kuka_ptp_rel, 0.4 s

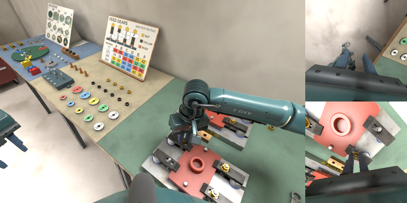R joints 64 39 -77 114 -110 94 64, 392 -129 950, 0 0 -100, -13 99 0, 16. L joints 78 88 -80 129 -91 89 -80, 319 356 1032, 0 0 -100, 86 -52 1, 41. Torso joints 474. Base. Camera 112 -4 1406, 72 -4 -69, -5 -100 0

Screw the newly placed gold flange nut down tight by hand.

R: PTP_REL {A1 -3.63, A2 -0.90, A3 4.33, A4 -0.29, A5 -1.71, A6 2.86, A7 46.50}
R: GRIP(7.0)
